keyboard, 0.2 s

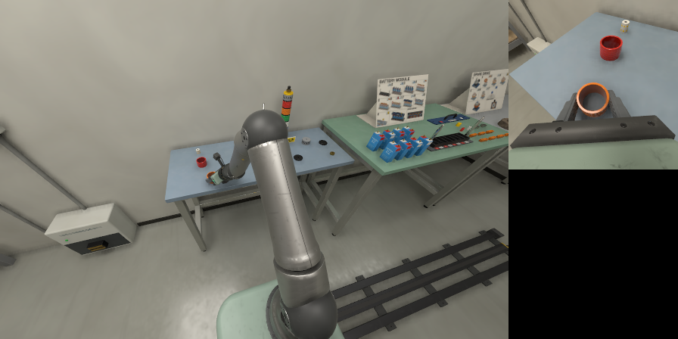R -216 633 606, -64 64 43, 57 1 82, 53. Base. Camera 1396, 0 69 72, 100 0 0

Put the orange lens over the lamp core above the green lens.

> d1 r6 x10
